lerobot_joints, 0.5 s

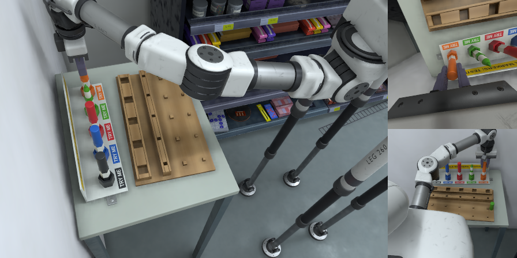R joints -3 100 94 56 79 92 124, 838 -280 125, 0 0 -100, -5 100 0, 21. Torso joints 636. Base. Camera 787 392 776, -25 -52 -82, -95 28 11
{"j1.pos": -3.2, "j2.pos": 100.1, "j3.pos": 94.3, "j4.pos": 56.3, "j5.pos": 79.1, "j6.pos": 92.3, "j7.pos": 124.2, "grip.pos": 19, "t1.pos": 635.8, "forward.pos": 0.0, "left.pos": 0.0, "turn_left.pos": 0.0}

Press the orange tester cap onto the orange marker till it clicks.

{"j1.pos": -2.9, "j2.pos": 100.0, "j3.pos": 94.7, "j4.pos": 56.0, "j5.pos": 79.2, "j6.pos": 92.5, "j7.pos": 124.3, "grip.pos": 31, "t1.pos": 634.7, "forward.pos": 0.0, "left.pos": 0.0, "turn_left.pos": 0.0}
